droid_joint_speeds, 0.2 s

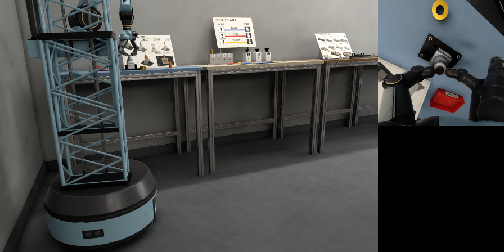R joints 53 29 43 122 -30 41 -123, 571 -160 963, 0 0 -100, -68 73 0, 21, tips 0 -25 158, 30 116 165, 0 19 160, -30 116 165. Torso joints 501. Base. Camera -1515 -365 922, 97 -10 -24, -11 -99 -4

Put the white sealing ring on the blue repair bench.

[0.04, -0.04, 0.04, -0.01, 0.05, 0.05, -0.04, 0.96, 0.000, 0.000, 0.000, 0.000, -0.015, 0.016, 0.000, -0.005, 0.000, 0.000, -0.016, 0.012, 0.000, 0.000, 0.000, 0.00]
